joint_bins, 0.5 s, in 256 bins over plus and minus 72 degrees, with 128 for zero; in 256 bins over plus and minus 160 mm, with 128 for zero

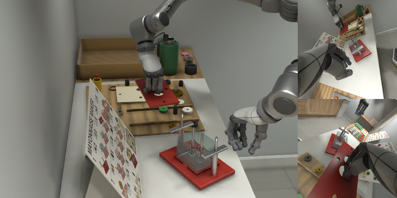R joints 66 82 -73 100 125 -51 -55, 605 -380 174, 0 1 -100, 31 95 1, 0, tips 18 42 122, 19 60 124, 7 48 68, -11 46 60. L joints 61 45 -39 99 94 -80 -29, 654 115 248, 0 1 -100, -6 100 1, 14, tips 16 -35 134, 25 -66 135, 6 -66 135, -11 -66 131. Torso joints 809. Base. Camera 1401 764 925, -49 -72 -49, -83 56 0

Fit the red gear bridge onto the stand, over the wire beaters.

140 115 126 141 116 129 146 0 128 128 128 128 128 128 128 128 128 128 128 128 128 128 128 128 128 128 128 35 128 128 128 128 128 128 128 128 128 128 128 128 130 128 128 128
